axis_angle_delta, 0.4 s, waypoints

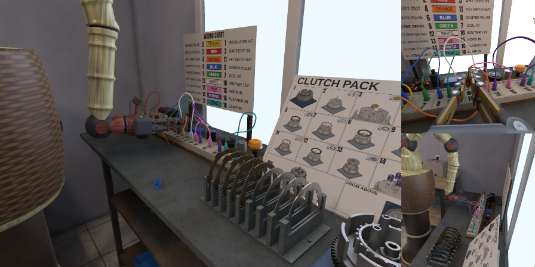R 585 4 92, 98 -17 -13, -17 -99 0, 11. Camera 104 -704 330, 59 74 -31, 77 -63 -3

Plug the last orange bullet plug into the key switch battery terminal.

position: 0.3 -0.2 -0.7; rotation: 0.24 0.30 -0.92 0.1; gripper: 0.0
